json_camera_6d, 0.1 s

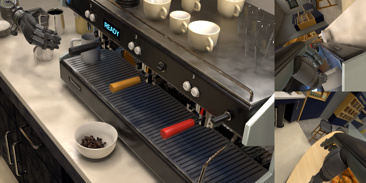R -1048 41 1054, -4 83 55, 65 44 -62, 114, tips 18 -13 147, 25 124 148, 5 125 149, -15 125 145, -33 123 122. L -323 -198 1821, 94 28 20, -1 -57 82, 32, tips 18 -30 148, 25 -80 149, 5 -81 149, -15 -81 145, -33 -83 130. Camera 1041, 4 -84 -55
{"right": {"position": [-1.048, 0.041, 1.054], "rotation": [0.760, -0.332, 0.558, 0.648, 0.440, -0.622], "gripper": 0.114, "thumb": [0.018, -0.013, 0.147], "index": [0.025, 0.124, 0.148], "middle": [0.005, 0.125, 0.149], "ring": [-0.015, 0.125, 0.145], "little": [-0.033, 0.123, 0.122]}, "left": {"position": [-0.323, -0.198, 1.821], "rotation": [-0.341, 0.775, 0.533, -0.007, -0.569, 0.822], "gripper": 0.032, "thumb": [0.018, -0.030, 0.148], "index": [0.025, -0.080, 0.149], "middle": [0.005, -0.081, 0.149], "ring": [-0.015, -0.081, 0.145], "little": [-0.033, -0.083, 0.130]}}

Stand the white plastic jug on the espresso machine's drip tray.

{"right": {"position": [-1.048, 0.041, 1.054], "rotation": [0.760, -0.332, 0.558, 0.648, 0.439, -0.622], "gripper": 0.114, "thumb": [0.018, -0.013, 0.147], "index": [0.025, 0.124, 0.148], "middle": [0.005, 0.125, 0.149], "ring": [-0.015, 0.125, 0.145], "little": [-0.033, 0.123, 0.122]}, "left": {"position": [-0.338, -0.200, 1.816], "rotation": [-0.341, 0.775, 0.532, -0.014, -0.570, 0.821], "gripper": 0.033, "thumb": [0.018, -0.030, 0.148], "index": [0.025, -0.080, 0.150], "middle": [0.005, -0.081, 0.150], "ring": [-0.015, -0.081, 0.145], "little": [-0.033, -0.084, 0.130]}}
